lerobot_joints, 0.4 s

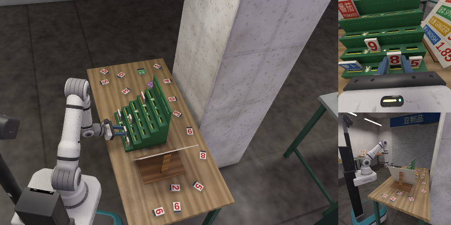R joints -4 46 133 -114 66 -1, 512 -155 82, 43 -81 -41, -88 -47 -1, 37. Torso joints 478. Base. Camera -536 -404 1572, 64 0 -77, 13 -99 11
{"j1.pos": -4.0, "j2.pos": 45.5, "j3.pos": 133.4, "j4.pos": -113.8, "j5.pos": 65.6, "j6.pos": -0.6, "grip.pos": 33, "t1.pos": 478.0, "forward.pos": 0.0, "left.pos": 0.0, "turn_left.pos": 0.0}

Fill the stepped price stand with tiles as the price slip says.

{"j1.pos": -4.0, "j2.pos": 47.5, "j3.pos": 132.8, "j4.pos": -114.3, "j5.pos": 66.9, "j6.pos": 0.6, "grip.pos": 24, "t1.pos": 478.0, "forward.pos": 0.1, "left.pos": 0.0, "turn_left.pos": 0.0}
